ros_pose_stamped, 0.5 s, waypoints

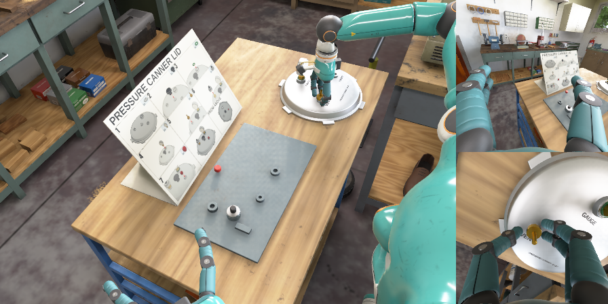R 435 -482 907, 0 0 -100, 59 -81 0, 30, tips 0 -24 145, 12 23 146, -12 23 147. L 451 288 1182, 88 -47 -7, -47 -88 2, 126, tips 0 75 145, 12 -74 147, -12 -74 147. Base. Camera 211 446 1709, 35 -56 -75, -88 -47 -7
right_pose: {position: {x: 0.4355, y: -0.4818, z: 0.9068}, orientation: {x: 0.951, y: 0.308, z: -0.003, w: 0.002}}
right_gripper: {position: 0.0296}
right_thumb: {thumb_x: 0.0000, thumb_y: -0.0238, thumb_z: 0.1453}
right_index: {index_x: 0.0115, index_y: 0.0227, index_z: 0.1465}
right_middle: {middle_x: -0.0115, middle_y: 0.0230, middle_z: 0.1467}
left_pose: {position: {x: 0.4510, y: 0.2878, z: 1.1820}, orientation: {x: 0.713, y: -0.169, z: 0.658, w: 0.173}}
left_gripper: {position: 0.1261}
left_thumb: {thumb_x: 0.0000, thumb_y: 0.0751, thumb_z: 0.1454}
left_index: {index_x: 0.0115, index_y: -0.0741, index_z: 0.1465}
left_middle: {middle_x: -0.0115, middle_y: -0.0741, middle_z: 0.1465}
base: {forward: 0.0000, left: 0.0000, turn_left: 0.000}

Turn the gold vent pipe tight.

right_pose: {position: {x: 0.4337, y: -0.4837, z: 0.9069}, orientation: {x: 0.774, y: 0.633, z: -0.003, w: -0.001}}
right_gripper: {position: 0.0300}
right_thumb: {thumb_x: 0.0000, thumb_y: -0.0239, thumb_z: 0.1452}
right_index: {index_x: 0.0115, index_y: 0.0226, index_z: 0.1465}
right_middle: {middle_x: -0.0115, middle_y: 0.0224, middle_z: 0.1468}
left_pose: {position: {x: 0.4507, y: 0.2878, z: 1.1819}, orientation: {x: 0.713, y: -0.169, z: 0.658, w: 0.174}}
base: {forward: -0.0001, left: 0.0001, turn_left: 0.000}
